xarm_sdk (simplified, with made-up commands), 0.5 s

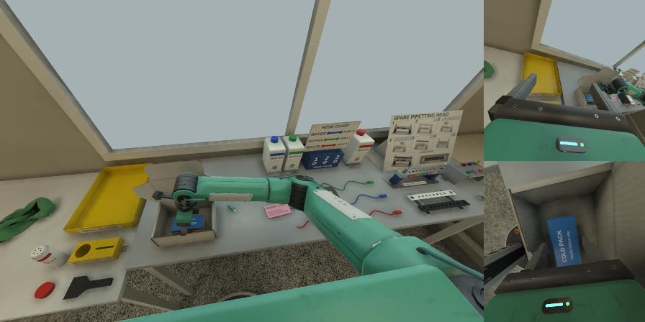R 448 166 61, 0 24 -97, 100 -1 -1, 72. L 338 590 352, 86 -37 -34, -28 -91 31, 110. Base. Head -8 44. Camera 135 -8 663, 71 -10 -70, -14 -99 0
right.set_servo_cartesian([448.4, 166.3, 61.3, -179.5, -14.0, 89.2])
right.set_gripper_position(553)
left.set_servo_cartesian([338.5, 590.4, 352.4, 137.9, -62.9, 22.0])
left.set_gripper_position(850)
base.move(0.0, 0.0, 0.0)
head.move(-8.0, 44.0)

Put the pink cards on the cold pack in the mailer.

right.set_servo_cartesian([432.0, 92.2, 119.0, -179.3, -16.9, 90.0])
right.set_gripper_position(584)
left.set_servo_cartesian([338.5, 590.2, 352.5, 138.0, -62.9, 21.9])
